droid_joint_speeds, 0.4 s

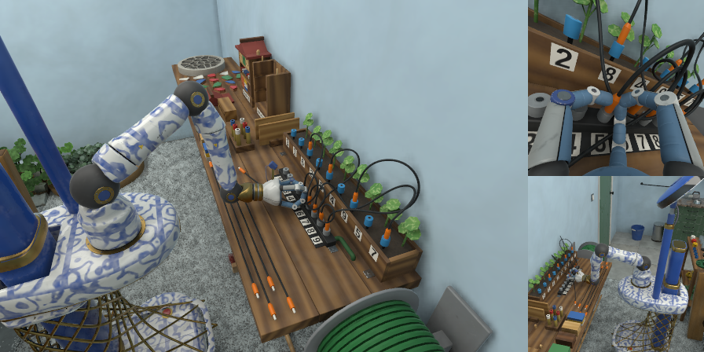R joints -27 61 -17 119 31 -76 104, 653 3 59, 96 -25 -9, -26 -97 -4, 6, tips 0 -13 131, 8 8 132, -2 8 131. Torso joints 520. Base. Camera 278 -726 750, 24 76 -61, 95 -32 -3

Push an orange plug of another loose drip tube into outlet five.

[0.00, 0.01, 0.00, -0.01, 0.00, 0.00, 0.00, 0.84, 0.000, -0.079, 0.050, 0.089, 0.050, 0.078, -0.088, 0.055, 0.078, 0.000, 0.000, 0.000, 0.000]
